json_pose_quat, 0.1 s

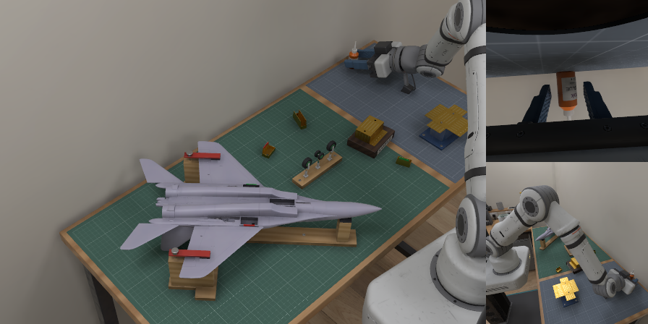R 715 -260 29, 87 32 -37, -35 94 -1, 44. Camera -315 817 1131, 57 -40 -72, -57 -82 0
{"arm": {"position": [0.715, -0.260, 0.029], "rotation": [0.552, -0.148, 0.815, 0.097], "gripper": 0.044}}

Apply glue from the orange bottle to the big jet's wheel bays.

{"arm": {"position": [0.717, -0.259, 0.028], "rotation": [0.552, -0.147, 0.815, 0.096]}}
